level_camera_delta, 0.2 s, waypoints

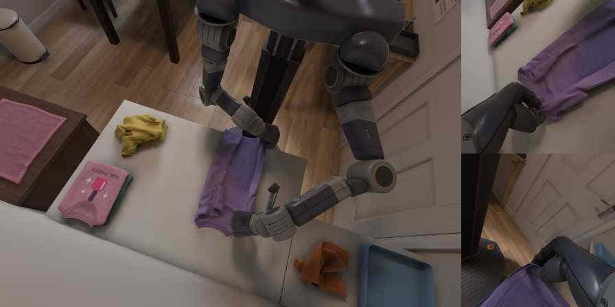R 207 789 423, 4 100 -1, 99 -4 10, 0, tips 15 39 125, 22 53 126, 4 52 126, -13 47 121, -28 49 109. L 115 776 83, 27 96 -7, 94 -28 -22, 2, tips 17 -40 123, 21 -57 125, 4 -56 124, -12 -52 122, -28 -54 109. Base. Camera 1615, 7 91 41, 100 -7 0

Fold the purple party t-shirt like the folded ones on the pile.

R495501503500514492500t501516494i499490496m500495497r500500500l500500500 L491499503499508496498t500493498i500506498m500502499r500500500l500500500 B500500500
